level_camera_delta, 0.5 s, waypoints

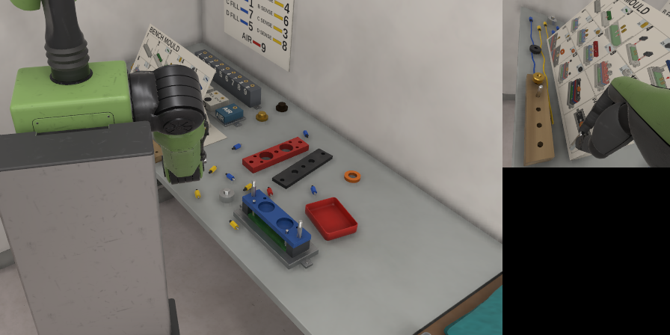R -230 983 1493, -9 100 4, 1 -4 100, 0, tips 15 35 124, 17 53 125, 6 45 63, -11 43 56. Base. Camera 1085, 1 60 80, 100 -2 0

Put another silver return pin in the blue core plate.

R640514434494543499501t501511496i501490496m500500500r500500500 B500500500
